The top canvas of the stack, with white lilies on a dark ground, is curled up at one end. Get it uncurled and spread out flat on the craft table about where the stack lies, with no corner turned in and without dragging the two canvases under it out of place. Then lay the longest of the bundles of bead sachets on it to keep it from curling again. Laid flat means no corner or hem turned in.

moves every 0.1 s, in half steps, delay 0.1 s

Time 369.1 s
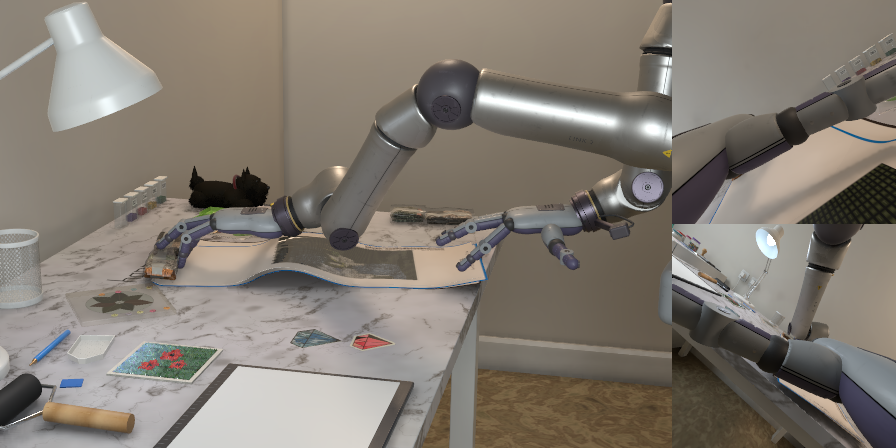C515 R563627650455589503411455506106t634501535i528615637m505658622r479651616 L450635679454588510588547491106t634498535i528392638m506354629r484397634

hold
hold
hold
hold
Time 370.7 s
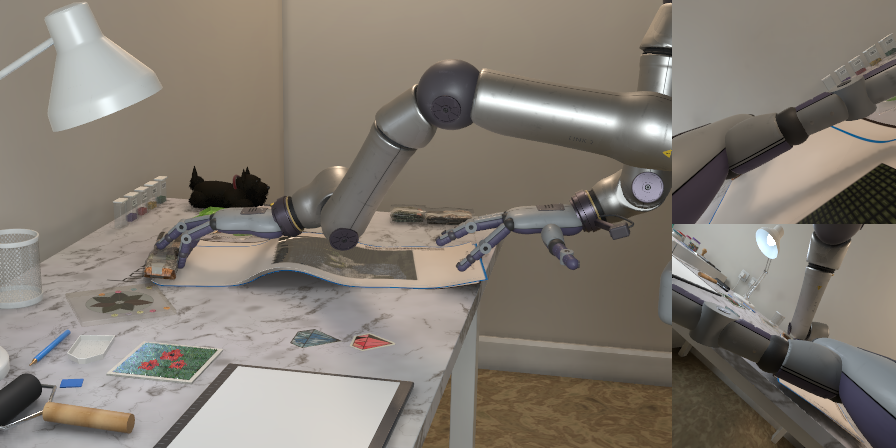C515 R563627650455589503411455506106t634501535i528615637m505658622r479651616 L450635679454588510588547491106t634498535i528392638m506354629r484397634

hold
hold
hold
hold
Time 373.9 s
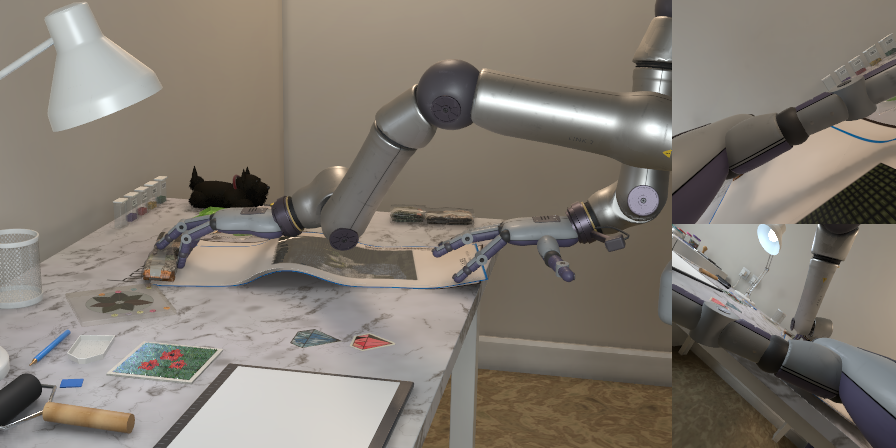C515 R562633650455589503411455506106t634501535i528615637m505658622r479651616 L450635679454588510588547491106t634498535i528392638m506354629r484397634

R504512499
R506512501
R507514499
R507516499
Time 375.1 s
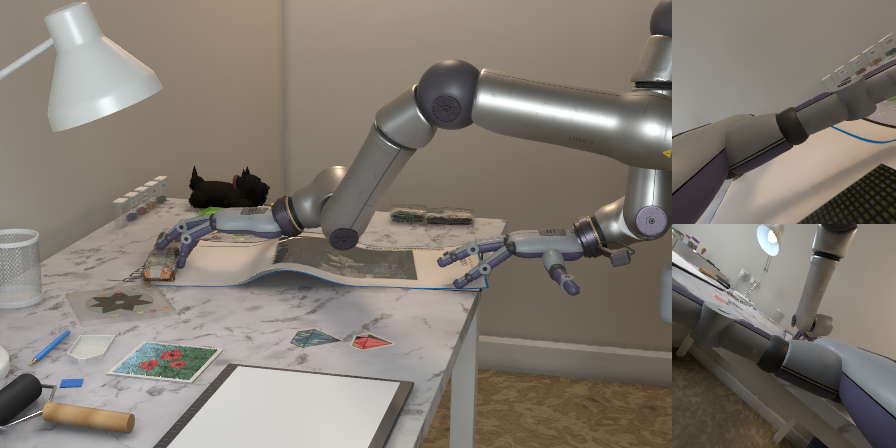C515 R564636650452588503413452507106t634501535i529623634m506658622r479651616 L450635679454588510588547491106t634498535i528392638m505354629r484397634

hold
hold
hold
hold
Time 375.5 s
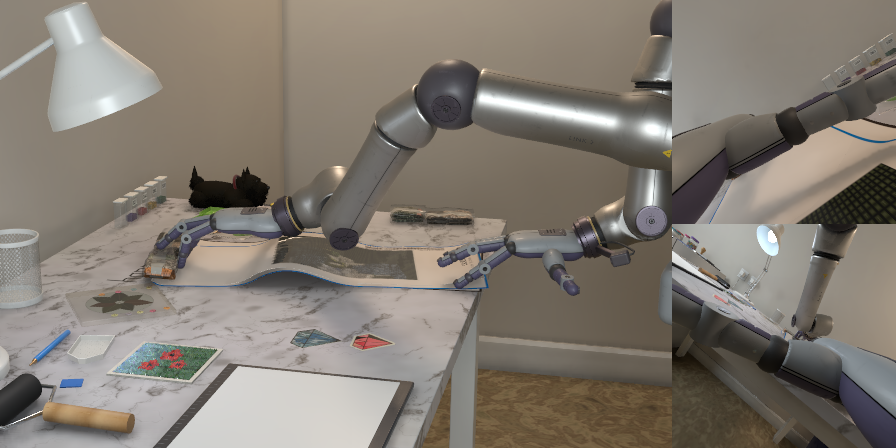C515 R564636650452588503413452507106t634501535i529623634m505658622r479651616 L450635679454588510588547491106t634498535i528392638m506354629r484397634

hold
hold
hold
hold
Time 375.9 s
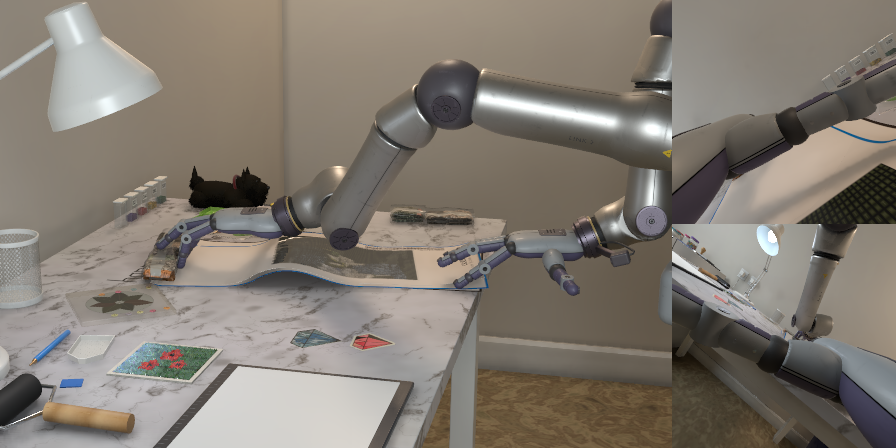C515 R564636650452588503413452507106t634501535i529623634m506658622r479651616 L450635679454588510588547491106t634498535i528392638m505354629r484397634

hold
hold
hold
hold
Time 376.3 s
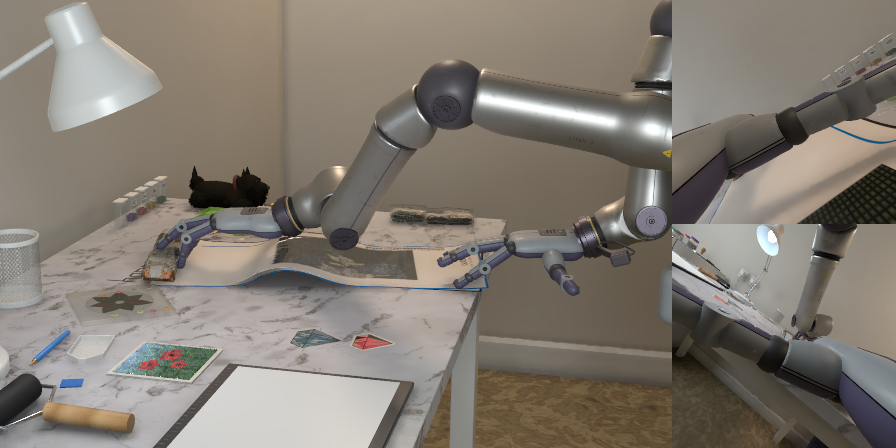C515 R564636650452588503413452507106t634501535i529623634m505658622r479651616 L450635679454588510588547491106t634498535i528392638m506354629r484397634

hold
hold
hold
hold
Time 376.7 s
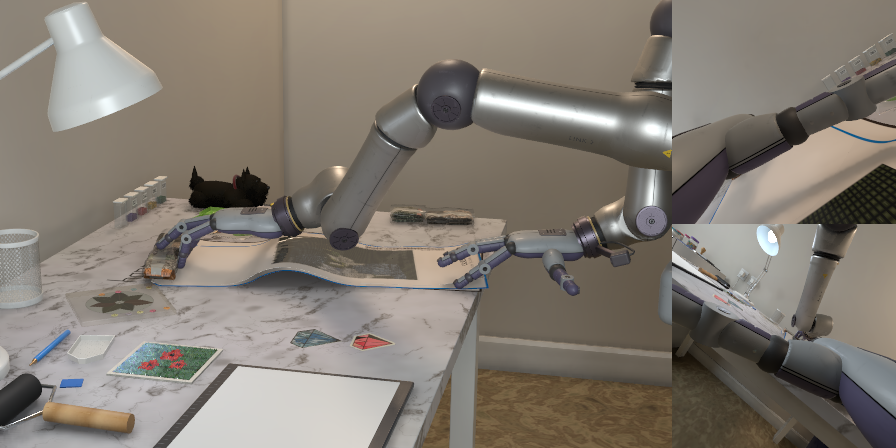C515 R564636650452588503413452507106t634501535i529623634m505658622r479651616 L450635679454588510588547491106t634498535i528392638m506354629r484397634

hold
hold
hold
hold
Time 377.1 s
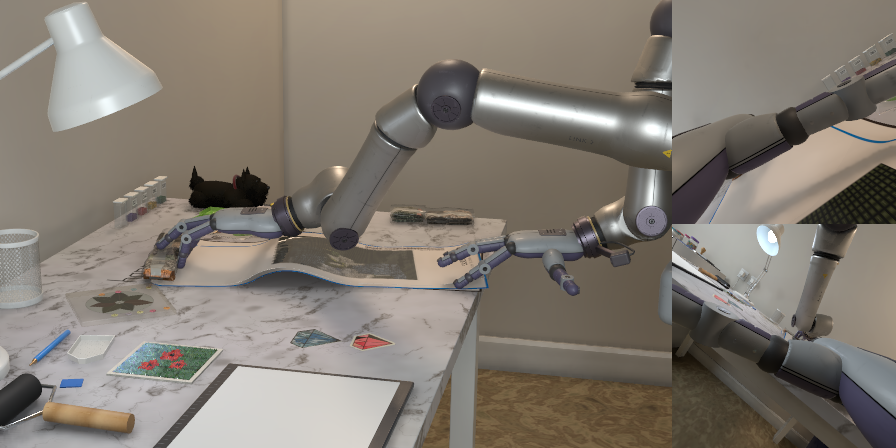C515 R564636650452588503413452507106t634501535i529623634m506658622r479651616 L450635679454588510588547491106t634498535i528392638m506354629r484397634

hold
hold
hold
hold
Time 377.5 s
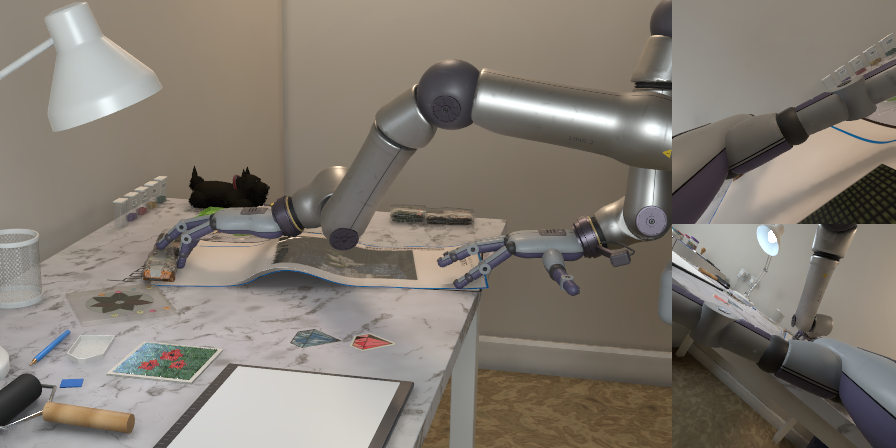C515 R564636650452588503413452507106t634501535i529623634m506658622r479651616 L450635679454588510588547491106t634498535i528392638m506354629r484397634

hold
hold
hold
hold
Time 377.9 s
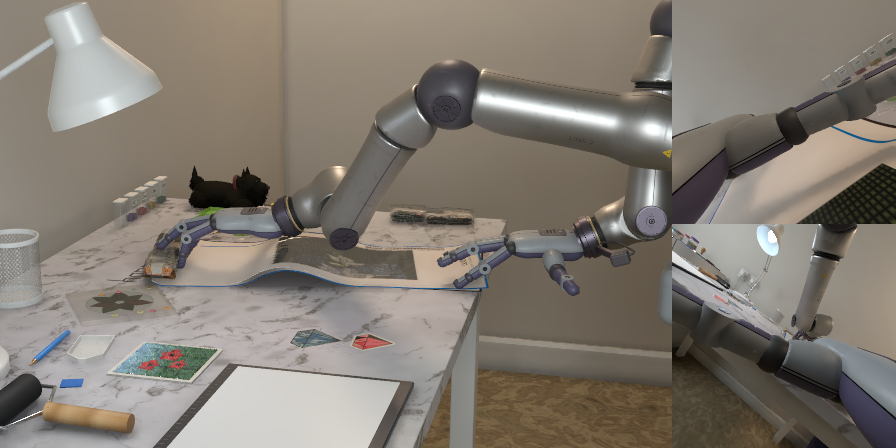C515 R564636650452588503413452507106t634501535i529623634m506658622r479651616 L450635679454588510588547491106t634498535i528392638m505354629r484397634

hold
hold
hold
hold
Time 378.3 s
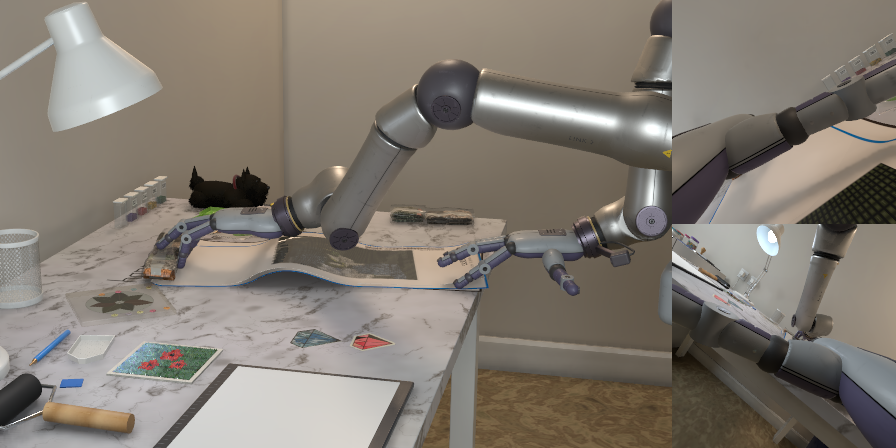C515 R564636650452588503413452507106t634501535i529623634m505658622r479651616 L450635679454588510588547491106t634498535i528392638m506354629r484397634

hold
hold
hold
hold
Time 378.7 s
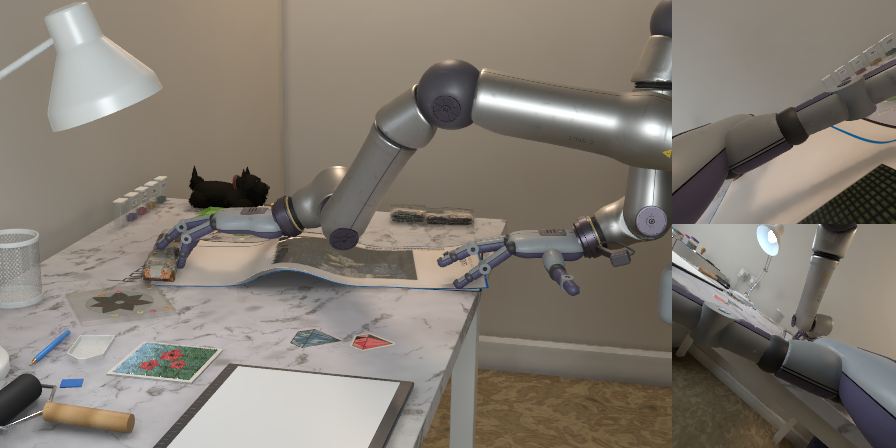C515 R564636650452588503413452507106t634501535i529623634m506658622r479651616 L450635679454588510588547491106t634498535i528392638m506354629r484397634

hold
hold
hold
hold
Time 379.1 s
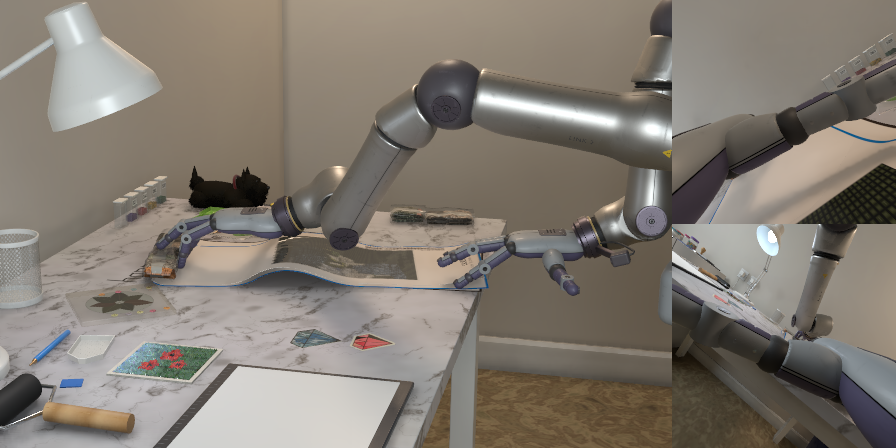C515 R564636650452588503413452507106t634501535i529623634m506658622r479651616 L450635679454588510588547491106t634498535i528392638m505354629r484397634

hold
hold
hold
hold
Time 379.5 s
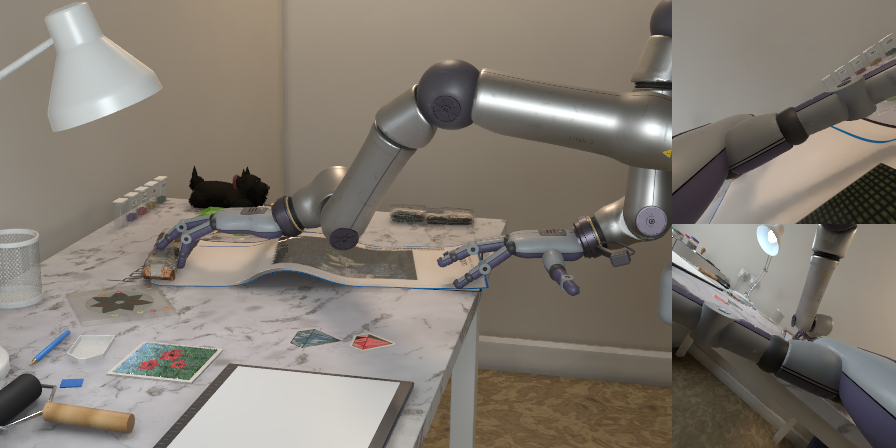C515 R564636650452588503413452507106t634501535i529623634m506658622r479651616 L450635679454588510588547491106t634498535i528392638m505354629r484397634

hold
hold
hold
hold
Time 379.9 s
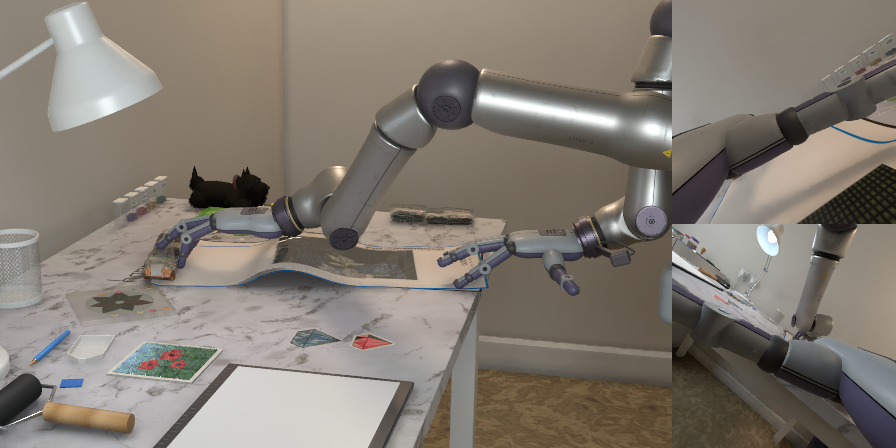C515 R564636650452588503413452507106t634501535i529623634m506658622r479651616 L450635679454588510588547491106t634498535i528392638m506354629r484397634

hold
hold
hold
hold
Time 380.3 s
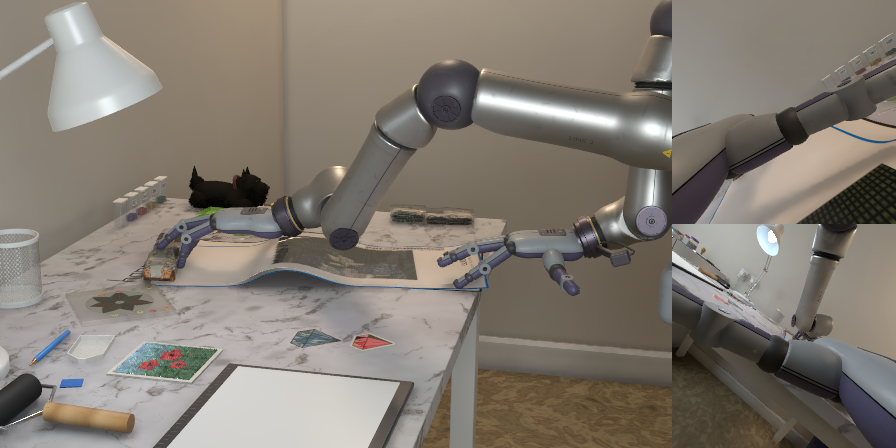C515 R564636650452588503413452507106t634501535i529623634m505658622r479651616 L450635679454588510588547491106t634498535i528392638m506354629r484397634

hold
hold
hold
hold
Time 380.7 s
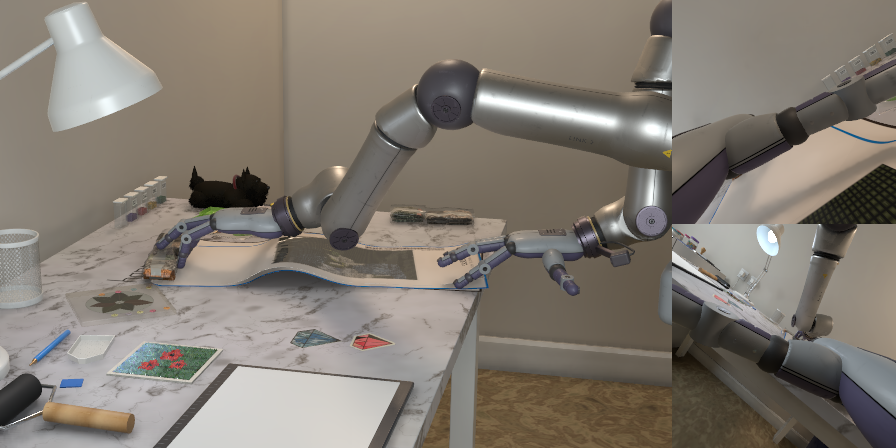C515 R564636650452588503413452507106t634501535i529623634m506658622r479651616 L450635679454588510588547491106t634498535i528392638m506354629r484397634

hold
hold
hold
hold
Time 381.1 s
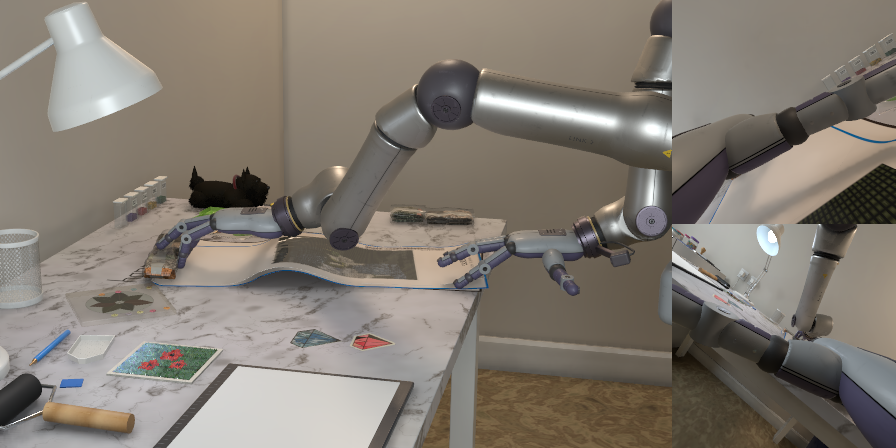C515 R564636650452588503413452507106t634501535i529623634m506658622r479651616 L450635679454588510588547491106t634498535i528392638m505354629r484397634

hold
hold
L501506502
L500508500
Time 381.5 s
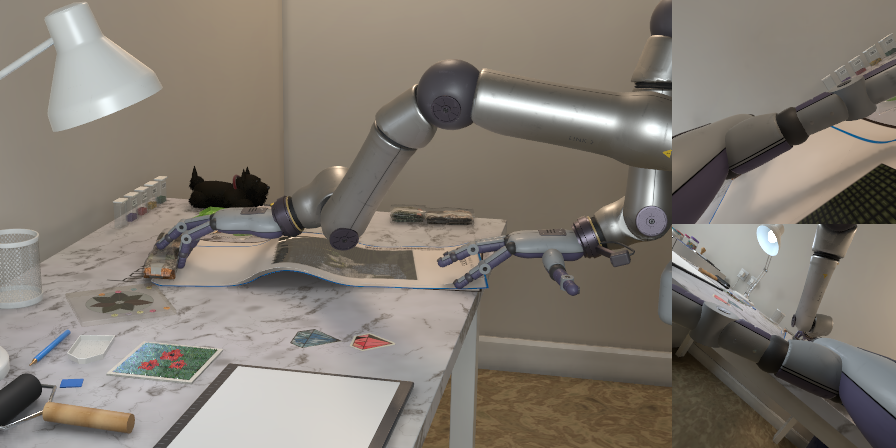C515 R564636650452588503413452507106t634501535i529623634m506658622r479651616 L450635679454588510588547491106t634498535i528392638m505354629r484397634

L497508500
L496506501
L493506501
L490506500
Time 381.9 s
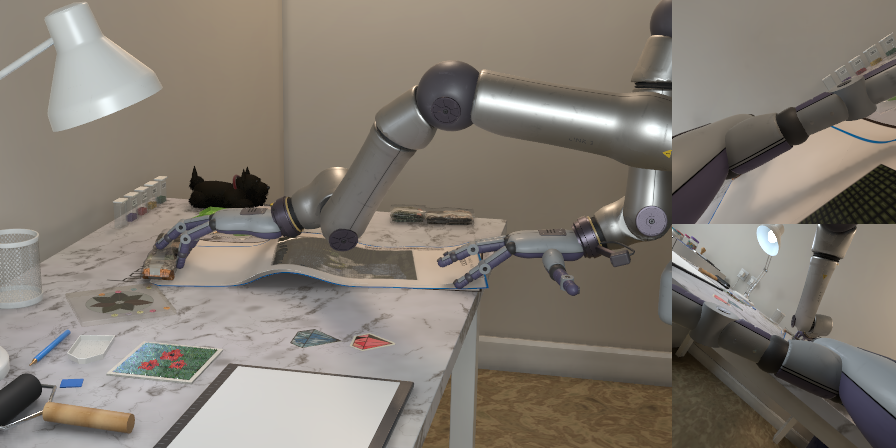C515 R564636650452588503413452507106t634501535i529623634m505658622r479651616 L450635679454588510588547491106t634498535i528392638m506354629r484398633

L490508500
L492508499
L492506499
L490506500
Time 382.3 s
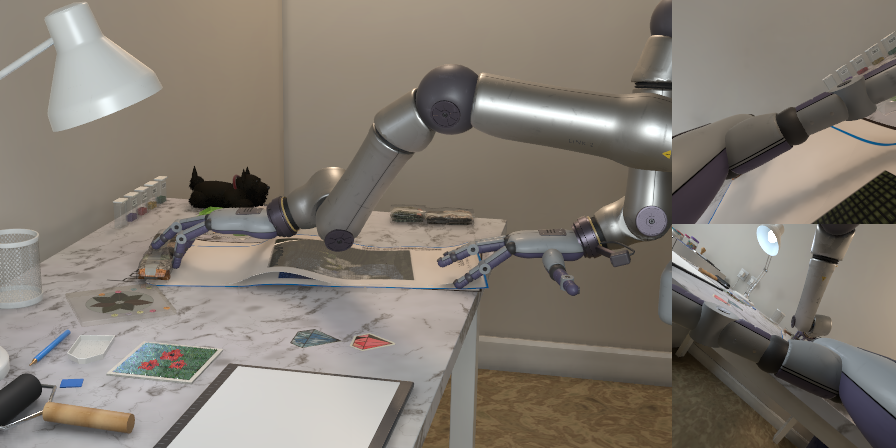C515 R564636650452588503413452507106t634501535i529623634m506658622r479651616 L448635679454588509588547491106t634498535i528392638m506354629r484398633

L490506500
L492506499
hold
hold
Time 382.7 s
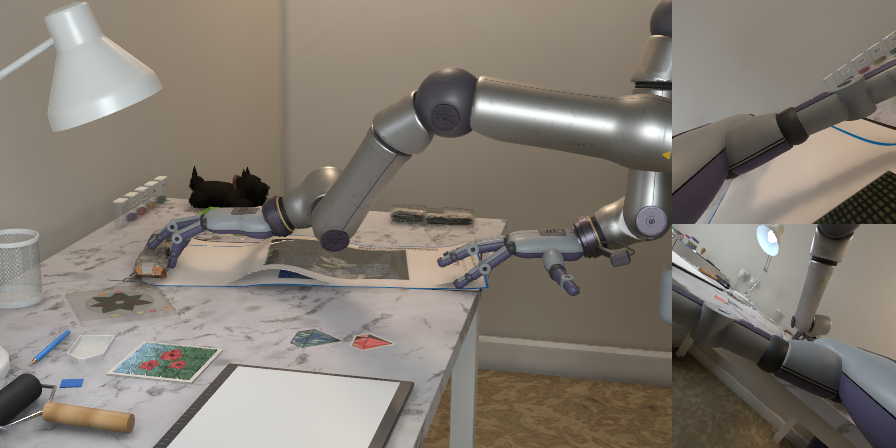C515 R564636650452588503413452507106t634501535i529623634m506658622r479651616 L446635679454588510588547491106t634498535i528392638m505354629r484398633

hold
hold
hold
hold
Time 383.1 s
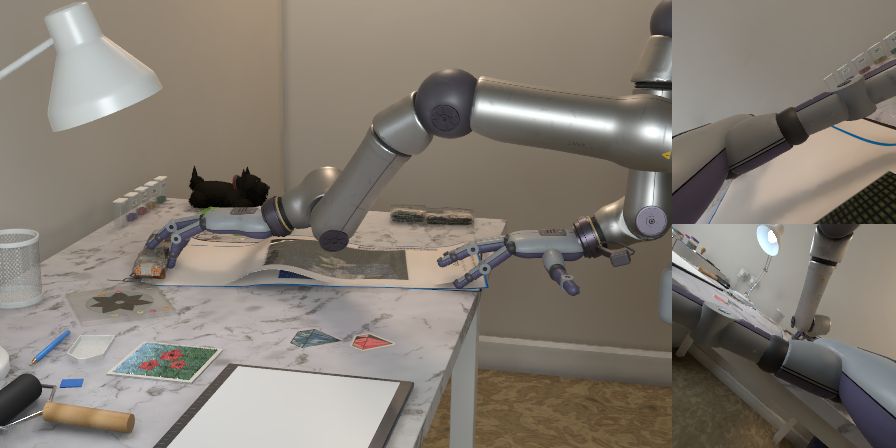C515 R564636650452588503413452507106t634501535i529623634m506658622r479651616 L446635679454588510588547491106t634498535i528392638m506354629r484398633

hold
hold
hold
hold
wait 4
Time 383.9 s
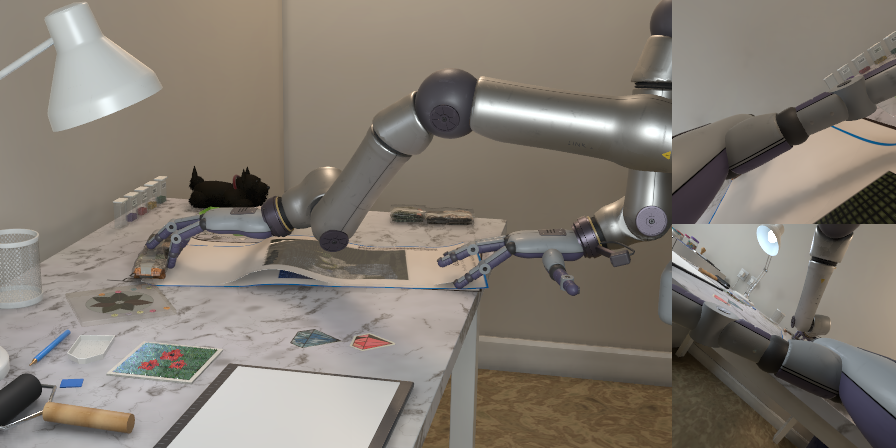C515 R564636650452588503413452507106t634501535i529623634m506658622r479651616 L446635679454588510588547491106t634498535i528392638m505354629r484398633

hold
hold
hold
hold
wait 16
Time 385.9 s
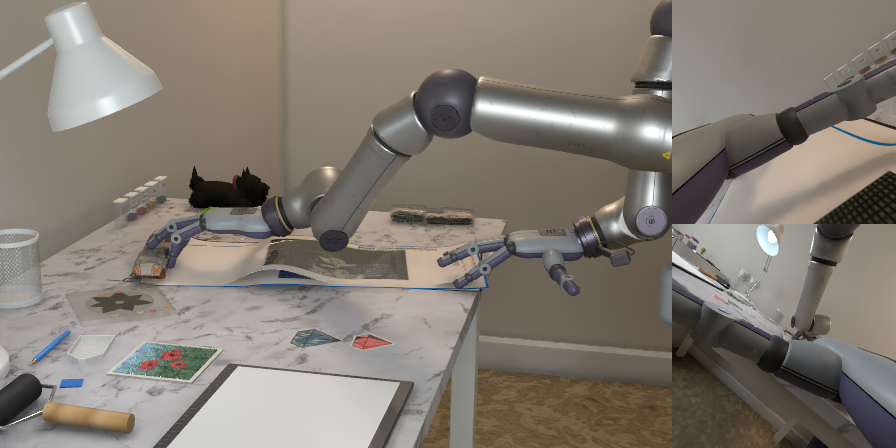C515 R564636650452588503413452507106t634501535i529623634m506658622r479651616 L446635679454588510588547491106t634498535i528392638m505354629r484398633

hold
hold
hold
hold
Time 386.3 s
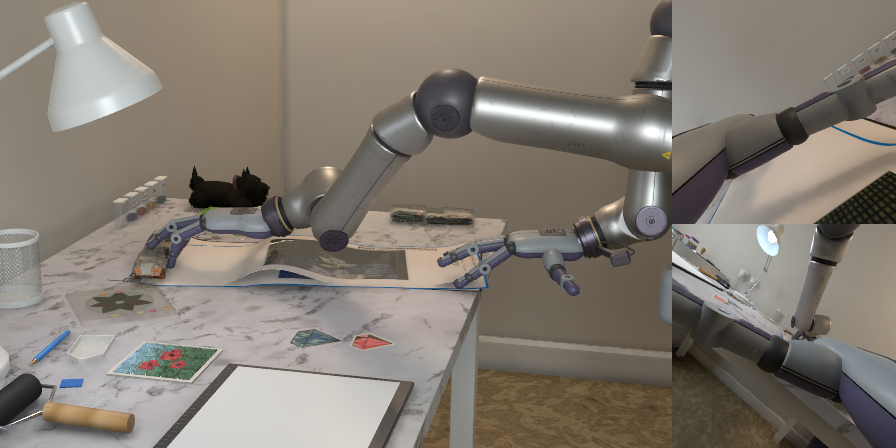C515 R564636650452588503413452507106t634501535i529623634m506658622r479651616 L446635679454588510588547491106t634498535i528392638m506354629r484398633

hold
hold
hold
hold
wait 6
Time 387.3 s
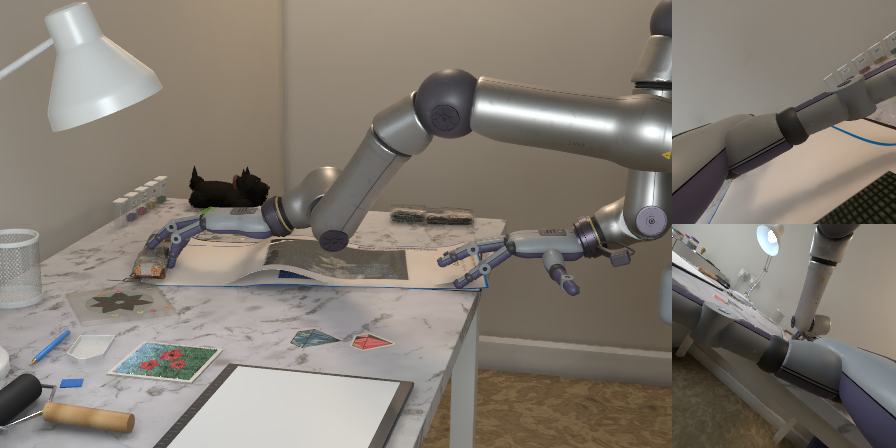C515 R564636650452588503413452507106t634501535i529623634m506658622r479651616 L446635679454588510588547491106t634498535i528392638m505354629r484398633

hold
hold
hold
hold
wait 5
